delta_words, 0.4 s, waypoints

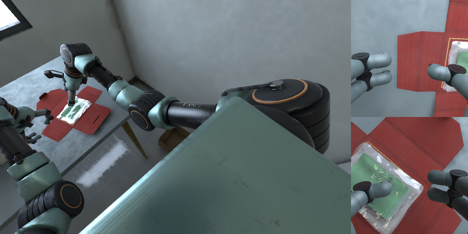R -459 514 400, -57 81 -11, -32 -10 94, 40, tips 0 -29 129, 12 28 131, -12 28 131. L -506 516 242, -13 98 15, 40 -9 91, 40, tips 0 29 130, 12 -28 131, -12 -28 130. Base. Camera 1336, 0 87 50, 100 0 0

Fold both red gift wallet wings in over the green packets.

R left 12 near 17 tipaway 3 ccw 10 tipleft 4 open 1t500500501i500500500m500500500 L right 0 open 1t500500500i500500500m500500500
